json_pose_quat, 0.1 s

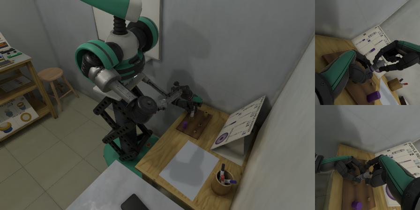R 413 168 125, 4 5 -100, 61 79 7, 4, tips 3 32 124, 27 56 125, 7 44 70, -10 41 62, -21 40 56. L 412 172 82, 65 -76 0, -76 -65 1, 14, tips 15 -30 124, 24 -59 125, 7 -59 126, -10 -43 56, -22 -42 51. Base. Camera 588 -732 916, -33 68 -66, 89 45 1
{"right": {"position": [0.413, 0.168, 0.125], "rotation": [0.010, 0.320, 0.947, 0.031], "gripper": 0.004, "thumb": [0.003, 0.032, 0.124], "index": [0.027, 0.056, 0.125], "middle": [0.007, 0.044, 0.070], "ring": [-0.010, 0.041, 0.062], "little": [-0.021, 0.040, 0.056]}, "left": {"position": [0.412, 0.172, 0.082], "rotation": [0.296, 0.645, -0.291, 0.641], "gripper": 0.014, "thumb": [0.015, -0.030, 0.124], "index": [0.024, -0.059, 0.125], "middle": [0.007, -0.059, 0.126], "ring": [-0.010, -0.043, 0.056], "little": [-0.022, -0.042, 0.051]}, "base": [0.000, 0.000, 0.000]}

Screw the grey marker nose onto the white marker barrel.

{"right": {"position": [0.413, 0.169, 0.125], "rotation": [0.010, 0.320, 0.947, 0.032], "gripper": 0.011, "thumb": [0.011, 0.027, 0.124], "index": [0.020, 0.062, 0.125], "middle": [0.007, 0.044, 0.069]}, "left": {"gripper": 0.000, "thumb": [0.016, -0.046, 0.120], "index": [0.022, -0.048, 0.121], "middle": [0.006, -0.052, 0.122], "ring": [-0.011, -0.042, 0.056]}}
